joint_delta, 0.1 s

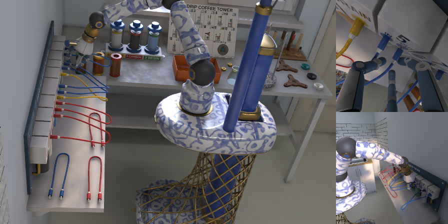R joints 66 47 59 97 -51 41 100, 590 -222 182, 38 -3 -92, 0 -100 3, 30, tips 0 -24 147, 20 12 147, -19 11 146. Torso joints 563. Base. Camera 508 1518 1253, -17 -79 -59, -98 11 14

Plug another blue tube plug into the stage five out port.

R533475497571435386482501t500501500i501500500m499500500 B500500500
